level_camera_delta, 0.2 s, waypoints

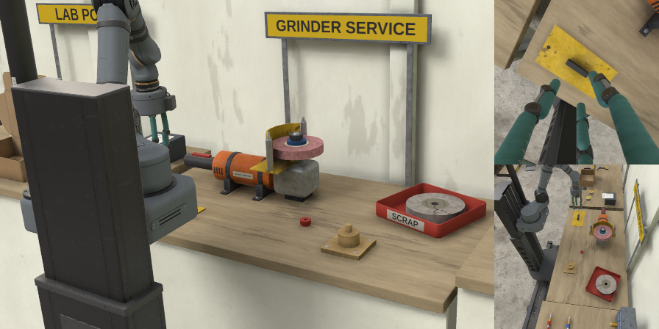R -291 598 1791, 0 100 1, 72 -1 69, 56. Camera 753, -2 33 94, 100 6 0

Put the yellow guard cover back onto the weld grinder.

R501554501500485500500
